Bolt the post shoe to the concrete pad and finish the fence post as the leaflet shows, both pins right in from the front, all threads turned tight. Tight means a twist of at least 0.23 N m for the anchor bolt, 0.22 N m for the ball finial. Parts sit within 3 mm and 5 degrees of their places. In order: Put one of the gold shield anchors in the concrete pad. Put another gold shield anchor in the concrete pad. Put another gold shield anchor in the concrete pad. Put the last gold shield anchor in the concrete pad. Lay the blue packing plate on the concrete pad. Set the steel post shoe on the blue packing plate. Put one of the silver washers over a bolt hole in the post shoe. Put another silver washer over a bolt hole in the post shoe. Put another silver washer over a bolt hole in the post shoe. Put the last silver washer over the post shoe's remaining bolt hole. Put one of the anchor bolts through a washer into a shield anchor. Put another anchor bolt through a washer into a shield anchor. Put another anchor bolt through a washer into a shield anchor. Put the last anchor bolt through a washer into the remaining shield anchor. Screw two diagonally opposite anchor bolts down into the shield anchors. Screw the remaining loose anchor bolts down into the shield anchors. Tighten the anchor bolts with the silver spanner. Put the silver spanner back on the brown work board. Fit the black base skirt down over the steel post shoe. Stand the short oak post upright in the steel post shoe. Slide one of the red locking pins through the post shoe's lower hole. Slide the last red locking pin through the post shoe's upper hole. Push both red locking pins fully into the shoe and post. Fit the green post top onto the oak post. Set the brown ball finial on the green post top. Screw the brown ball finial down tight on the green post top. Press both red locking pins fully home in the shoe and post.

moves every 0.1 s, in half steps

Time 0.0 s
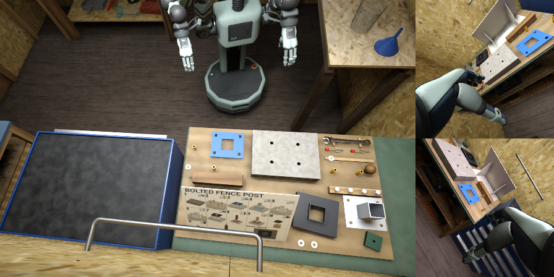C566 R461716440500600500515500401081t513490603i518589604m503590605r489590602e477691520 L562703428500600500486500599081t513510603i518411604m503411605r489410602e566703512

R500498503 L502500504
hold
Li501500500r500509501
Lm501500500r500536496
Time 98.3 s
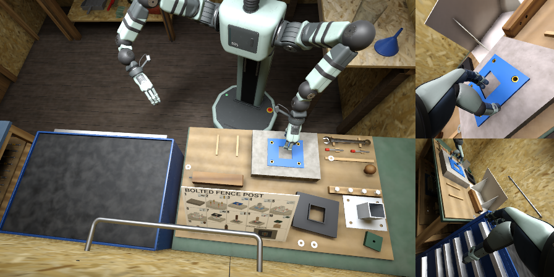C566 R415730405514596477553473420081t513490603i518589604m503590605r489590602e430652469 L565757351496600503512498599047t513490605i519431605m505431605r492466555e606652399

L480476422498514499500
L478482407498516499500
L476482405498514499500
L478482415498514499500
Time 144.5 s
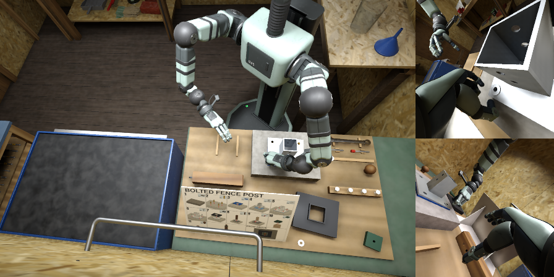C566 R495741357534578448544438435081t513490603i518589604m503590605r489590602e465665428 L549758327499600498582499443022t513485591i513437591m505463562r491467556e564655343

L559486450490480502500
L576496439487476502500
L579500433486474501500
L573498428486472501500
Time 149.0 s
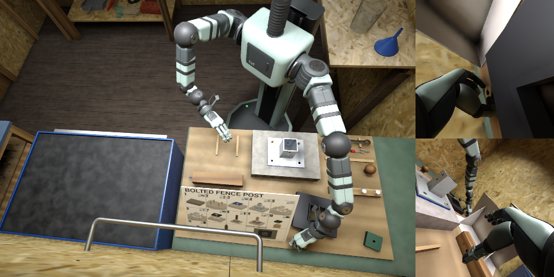C566 R495741357534578448544438435081t513490603i518589604m503590605r489590602e465665428 L571781244512591460596500528014t514479590i514442591m505463562r491467556e592699325

Lt501498500i501505500
Lt501497500i500502500
Lt500500499r500500499
L502502504t500498499i500503499m500500498r500500498
Lm500500497r500500497
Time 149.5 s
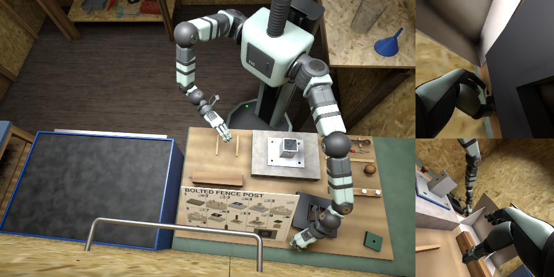C566 R495741357534578448544438435081t513490603i518589604m503590605r489590602e465665428 L571781244512591460596500528012t514478590i514445591m505463561r491467555e592699325

Lt501496499i501504499
Lm500500497r500500498
Lr500500498
Lt500497499m500500497r500500498
hold
R500496503 L500498506m500500498r500499498
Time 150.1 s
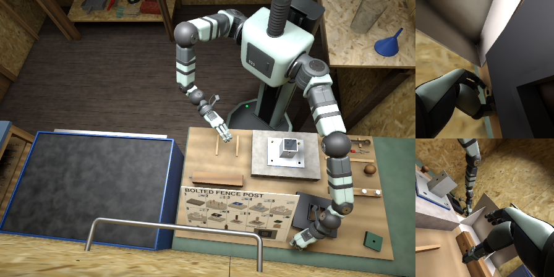C566 R495741357534578448544438435081t513490603i518589604m503590605r489590602e465665428 L572781244512591460596500528011t514478590i515445591m505463556r491467551e592699325

R500478503 L500480506
R500458503 L496458507500502500500
R500452503e519464511 L486434517500506500500t500498499i500503499r500499499
R500458506 L479420527498510499500t500499499m500500501r500499500
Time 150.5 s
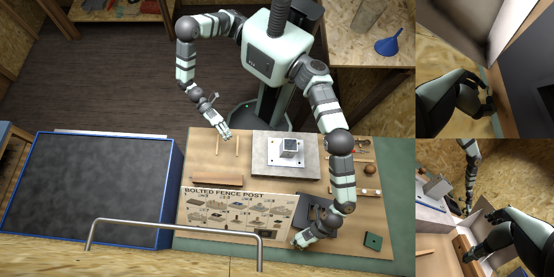C566 R495735357534578448544438435081t513490603i518589604m503590605r489590602e468659430 L571775245512591460596500527011t514478591i515445591m505463555r491466549e591690325

R500476506 L474410530498512499500r500500501
L470404532500512500500
L468404533500512500500m500500501
L468402533500512500500t500498499
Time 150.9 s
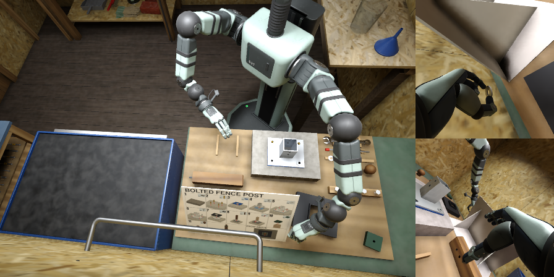C566 R495731357534578448544438435081t513490603i518589604m503590605r489590602e469657431 L564753252508591458598500517011t514478590i514445592m505463556r491465550e588671330

R500498503 L471404533501512498500t500499499
L470404535500514500500
L470404535500514500500
L470406532500512500500
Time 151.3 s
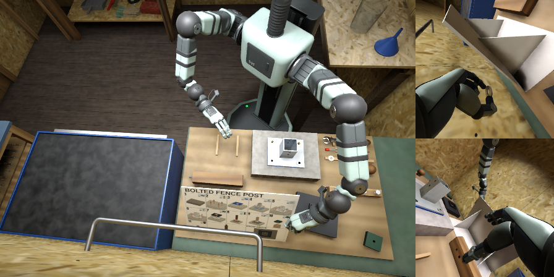C566 R496731357534578448544438435081t513490603i518589604m503590605r489590602e469657431 L557732259503590458600500508011t514478590i514445592m505463557r491465550e586656338

L468404533500512500500
L466404537500514500500
L459414544500518500500
L451428550500520500500
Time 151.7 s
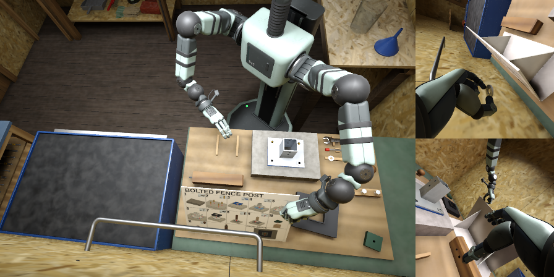C566 R495731357534578448544438435081t513490603i518589604m503590605r489590602e469657431 L549712266499590457600500496011t514478590i515445591m505463557r491465550e585646347

L439450561500524500500e491474529
L430472569500528500500e485478524
L427488572500530500500
L427496572501530498500
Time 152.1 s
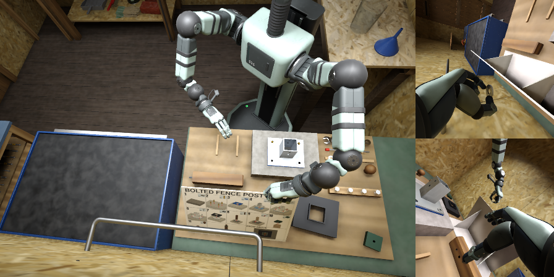C566 R495731357534578448544438435081t513490603i518589604m503590605r489590602e469657431 L535705281490590458597499476011t514478590i515445591m505463557r491465550e581640354

L426502573503530500500
L426508573502530501500
L430520569500528500500
L431534567500528500500
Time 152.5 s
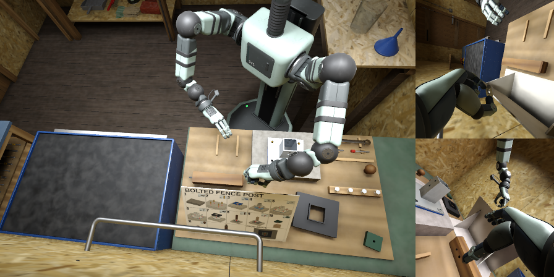C566 R495731357534578448544438435081t513490603i518589604m503590605r489590602e469657431 L520706294482591461591500457011t514478590i515445591m505463557r491465550e574638357

L438548563500526500500
L442560558500524500500
L443566557502522501500
L446566554502522501500
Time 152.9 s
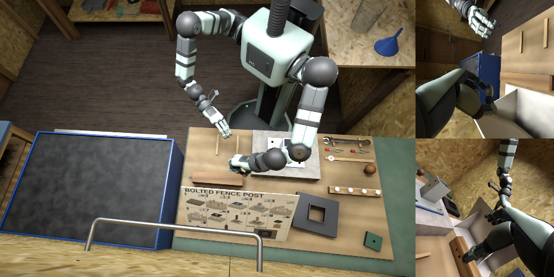C566 R495731357534578448544438435081t513490603i518589604m503590605r489590602e469657431 L505720309475591466579500439011t514478590i515445591m505463557r491465550e564641357

L450564552500522500500
L455558546500520500500
L464544538500514500500
L476528527499508502500
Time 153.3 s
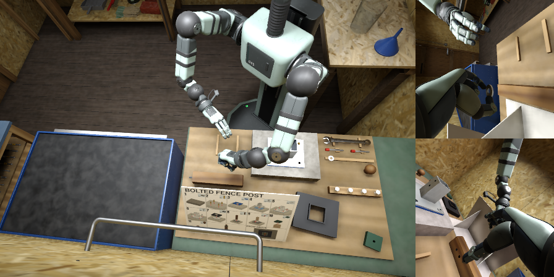C566 R495731357534578448544438435081t513490603i518589604m503590605r489590602e469656431 L494733319470591470570500428011t514478590i515445591m505463557r491465550e554647355

L490514515499506502500
L498502506500502500500
hold
hold
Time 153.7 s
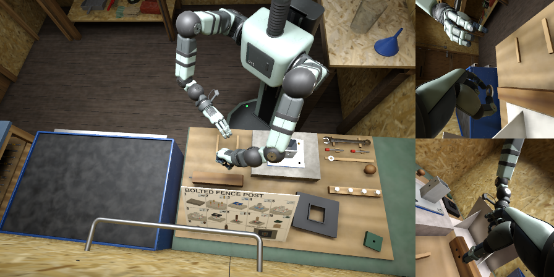C566 R495731357534578448544438435081t513490603i518589604m503590605r489590602e469656431 L493735321469591471568500427011t514478590i515445591m505463557r491465550e553648355

L502498501
hold
L503498500
hold
L503500500
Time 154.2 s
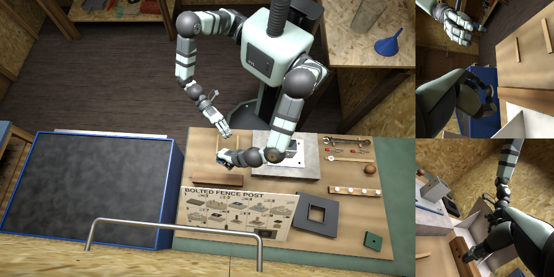C566 R495731357534578448544438435081t513490603i518589604m503590605r489590602e469656431 L493735320470591471568500427011t514478590i515445591m505463557r491465550e553648355

hold
hold
L502498504
B499500503
B498499511
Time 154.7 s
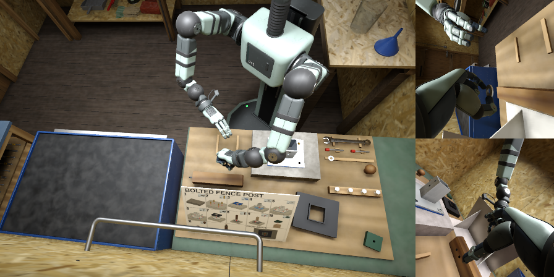C566 R496731357534578448544438435081t513490603i518589604m503590605r489590602e469657431 L494735320470591471568500427011t514478590i515445591m505463557r491465550e553648355

B496498523
B494497535
B491497546
B490496555
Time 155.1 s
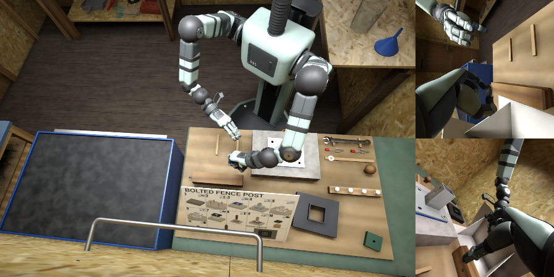C566 R506731354539578451550438440081t513490603i518589604m503590605r489590602e472656425 L508735317473591468575499434011t514478590i515445591m505463557r491465550e564648357

B489495564
B488495569
B486495574
L500498503 B486494575
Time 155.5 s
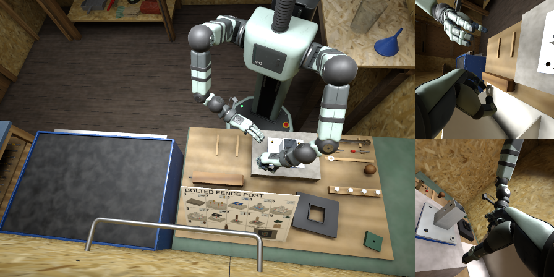C566 R526731350547578459560438450081t513490603i518589604m503590605r489590602e482656412 L535735314479591464586500449011t514478590i515445591m505463557r491465550e585648365

B486494576
B487494573
B488495568
B489495562
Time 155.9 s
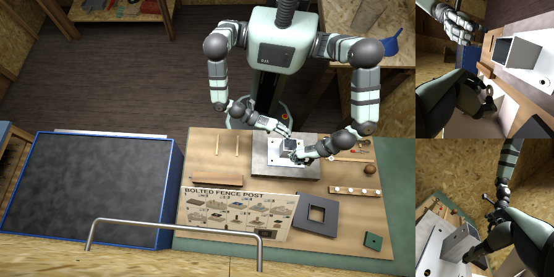C566 R555731352556578472571438467081t513490603i518589604m503590605r489590602e494656402 L572735319489591459596500472011t514478590i515445591m505463557r491465550e605648379

B490496554
B492497545
B494498533
B496498522
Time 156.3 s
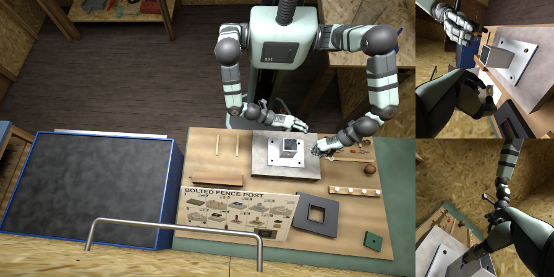C566 R571731356559578481575438478081t513490603i518589604m503590605r489590602e503657396 L592735326494591458599500486011t514478590i515445591m505463557r491465550e617648390

B498499510
hold
hold
hold
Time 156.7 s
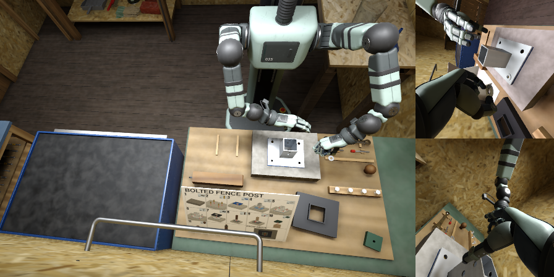C566 R572731356559578482575438479081t513490603i518589604m503590605r489590602e504657396 L594735327495591458599500488011t514478590i515445591m505463557r491465550e618648391

hold
R476498500500502503500
R449498498503506505500
R430496498505508507500
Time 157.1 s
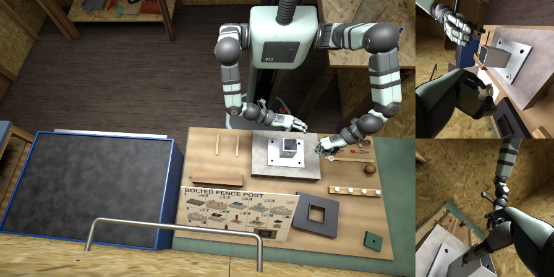C566 R567731356557580481576440477081t513490603i518589604m503590605r489590602e501655397 L594735327495591458599500488011t514478590i515445591m505463557r491465550e618648391

R419496496503508508500
R410496494504508511500
R405498494506510511500
R403498493505510510500
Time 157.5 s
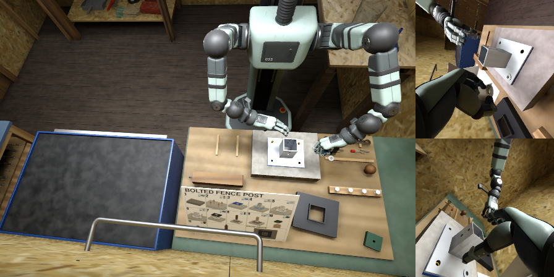C566 R547731355550584481578446469081t513490603i518589604m503590605r489590602e492651402 L594735327495591458599500488011t514478590i515445591m505463557r491465550e618648391

R403498493504510511500
R403496493505510512500
R403496493506510511500
R403498493506510511500
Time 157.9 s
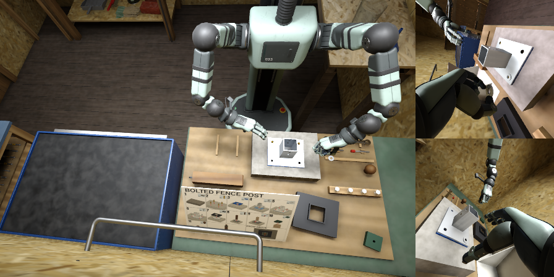C566 R528731353542588481580453462081t513490603i518589604m503590605r489590602e484649407 L594735327495591458599500488011t514478590i515445591m505463557r491465550e618648391

R406498493505510512500
R406496493505512512500
R404496491504512511500
R403498493504510511500
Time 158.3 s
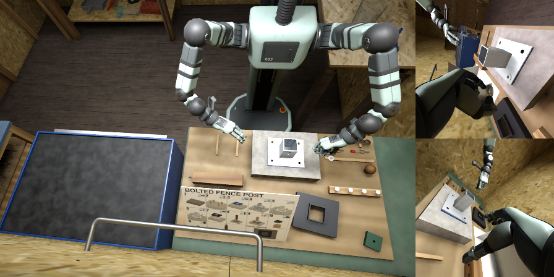C566 R503730351532593481580463452081t513490603i518589604m503590605r489590602e477648412 L594735327495591458599500488011t514478590i515445591m505463557r491465550e618648391

R406498493505510512500
R416498493505508510500
R427498495503508508500
R442498497503508508500
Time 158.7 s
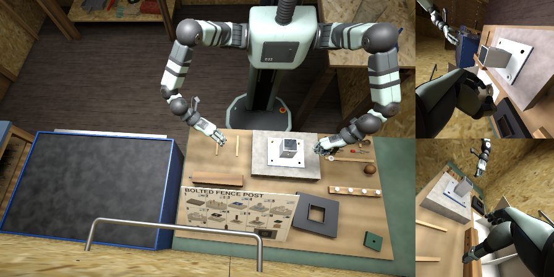C566 R484730350524596483579470446081t513490603i518589604m503590605r489590602e470650415 L594735327495591458599499488011t514478590i515445591m505463557r491465550e618648391

R454498498502506507500
R474498499
hold
hold
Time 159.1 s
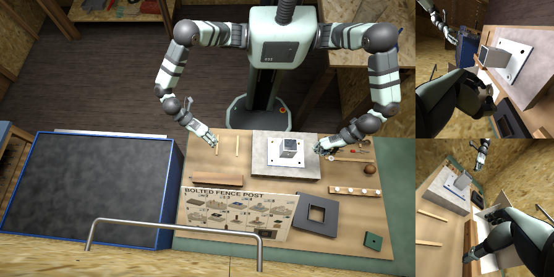C566 R477730349521596483578473443081t513490603i518589604m503590605r489590602e468652416 L594735327495591458599499488011t514478590i515445591m505463557r491465550e618648391

hold
hold
hold
R504498501
R506498502
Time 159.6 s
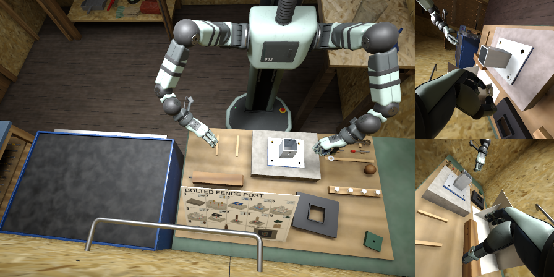C566 R477730349521596483578473444081t513490603i518589604m503590605r489590602e468651415 L594735327495591458599499488011t514478590i515445591m505463557r491465550e618648391

hold
hold
R502498501 L484492513500502500500
L463484524
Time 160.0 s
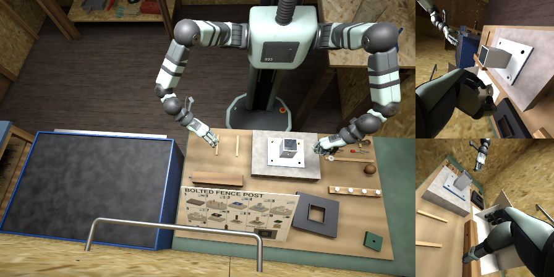C566 R478730349521596483578473444081t513490603i518589604m503590605r489590602e468651415 L592734328495591458599500487011t514478590i515445591m505463557r491465550e617647392

L442476537500504500500
L428474546500506500500
L423480550500508500500
L419486551500508500500
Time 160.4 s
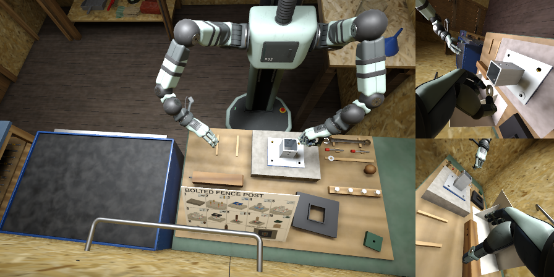C566 R477730349521596483578473444081t513490603i518589604m503590605r489590602e468651415 L577730337494591458599499483011t514478590i515445591m505463557r491465550e607641399

L416492551500506500500
L417498550499506502500
L420508550499508502500e460494521
L423520550500508500500e484498510
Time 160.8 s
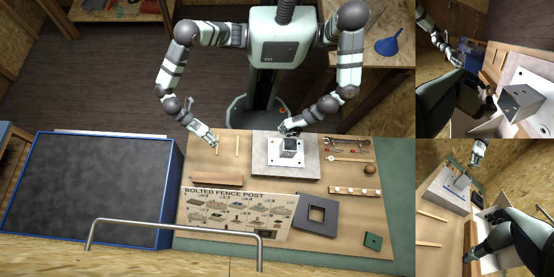C566 R477730349521596483578473444081t513490603i518589604m503590605r489590602e468651415 L558730348491590458598499478011t514478590i515445591m505463557r491465550e596638406

L440544538e496510486
L458570527499504502500e503528460
L480584514e499544443
L495586506
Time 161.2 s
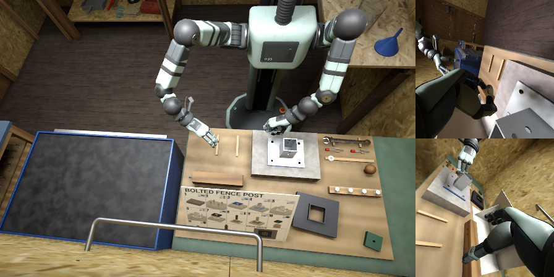C566 R477730349521596483578473444081t513490603i518589604m503590605r489590602e469651415 L548744354490590458597499475011t514478590i515445591m505463557r491465550e595644399

L503572503
L504554501500500500500
L506540500
L507532498
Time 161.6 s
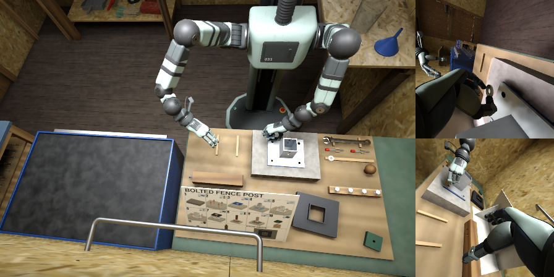C566 R477730349521596483578473444081t513490603i518589604m503590605r489590602e468651415 L548756354490591459597499475011t514478590i515445591m505463557r491465550e593652391

L508528497
L508526497
L506514500
hold
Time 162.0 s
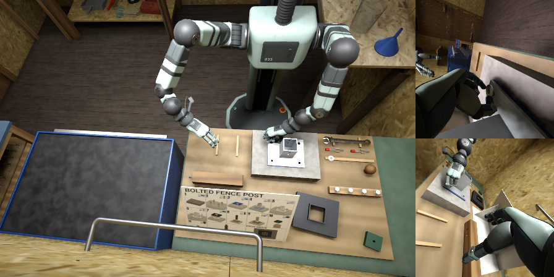C566 R477730349521596483578473444081t513490603i518589604m503590605r489590602e468651415 L550763353490590459597499475011t514478590i515445591m505463557r491465550e594656388

L502498501
hold
hold
hold
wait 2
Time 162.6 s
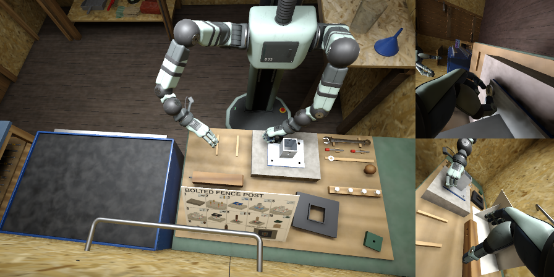C566 R477730349521596483578473444081t513490603i518589604m503590605r489590602e468651415 L550763353490590458597499475011t514478590i515445591m505463557r491465550e594656388

L503500503
hold
L504498501
hold
L503498503
L503500503
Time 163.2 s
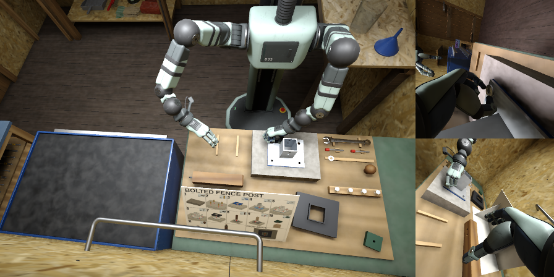C566 R477730349521596483578473444081t513490603i518589604m503590605r489590602e468651415 L550763353490590459597499475011t514478590i515445591m505463557r491465550e594656387

L506502500
L508506497t500499500
Li500501500
Lt500501500i500499500
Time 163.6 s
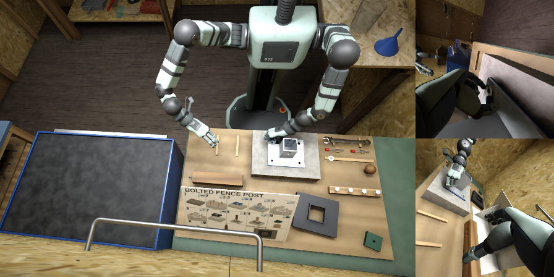C566 R477730349521596483578473444081t513490603i518589604m503590605r489590602e468651415 L551764352490590459597499475011t514478590i515445592m505463557r491465550e594657387

hold
Lt500502500i500498500
Lt499504500i499495500m500500502r500501502
Lt499507501i499493500m500500504r500501504
Lt499505500i499494500m500500504
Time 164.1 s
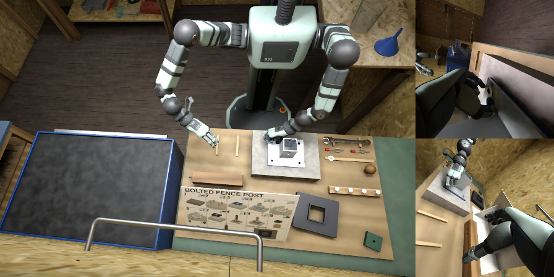C566 R477730349521596483578473444081t513490603i518589604m503590605r489590602e468651415 L551764352490590458597499475018t514482591i514440592m505463559r491466552e594657387

Lt500502500m500500503r500500503
Lm500500502
hold
hold
L499478507
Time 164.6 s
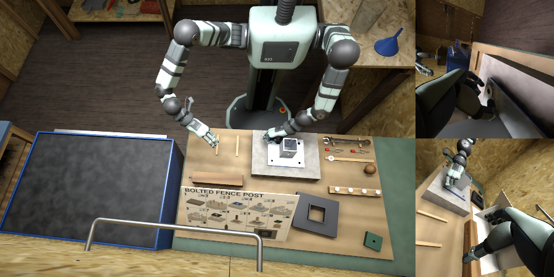C566 R477730349521596483578473444081t513490603i518589604m503590605r489590602e468651415 L551764352490590459597499475022t513484591i513437592m505463562r491466555e594657387

L498460514500498500500t500501500
L516462522503490503500
L540474530507480504500
L563488534509472505500
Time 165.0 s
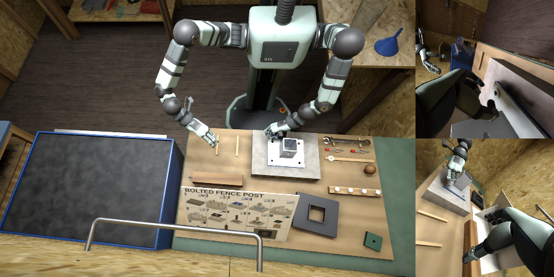C566 R477730349521596483578473444081t513490603i518589604m503590605r489590602e468651415 L554757357492591460598501483022t513485591i513437592m505463562r491466555e597650392

L578496533510466506500
L579498531512466505500
L577500527512466505500
L573500516512466505500
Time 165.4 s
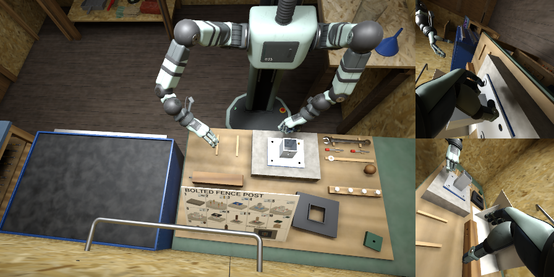C566 R478730349521596483578473444081t513490603i518589604m503590605r489590602e468651415 L571756363498594467599505509023t513485591i513437592m505463562r491466555e608647393

L574498506512464505500
L574498497512464505500
L569500491512466505500
L566500485512466505500
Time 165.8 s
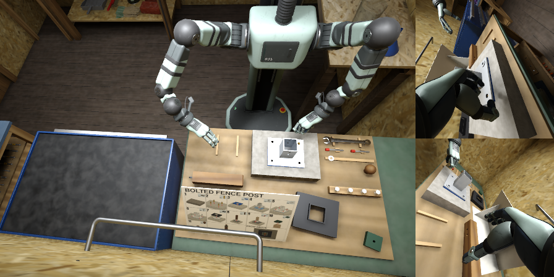C566 R477730349521596483578473444081t513490603i518589604m503590605r489590602e468651415 L585756363501597475594507533023t513485591i513437592m505463562r491466555e619646394

L567500481512464505500
L566504475512464505500
L566508470512466505500
L562514461510466506500
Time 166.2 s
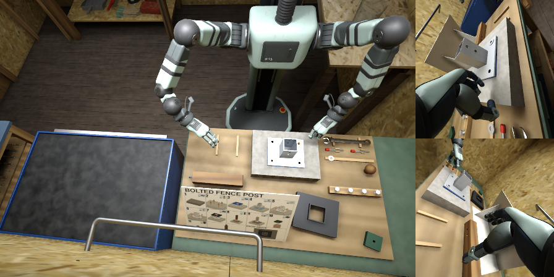C566 R477730349521596483578473444081t513490603i518589604m503590605r489590602e468651415 L602758357503599486580506560023t513485591i513437592m505463562r491466555e626646394

L557518452509466505500
L557524443510466504500
L555530436512466505500
L549530437510468504500
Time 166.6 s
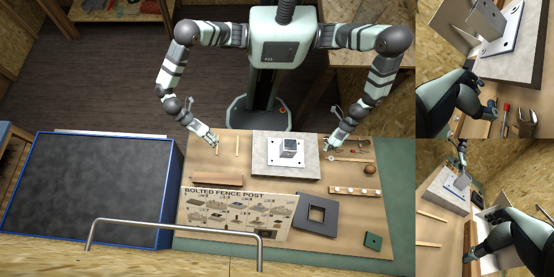C566 R478730349521596483578473444081t513490603i518589604m503590605r489590602e468651415 L612762346502600494564503577023t513485591i513437592m505463562r491466555e630652390

L543526444507472504500
L529526467506482502500
L515526486502490501500
L505516497500496500500
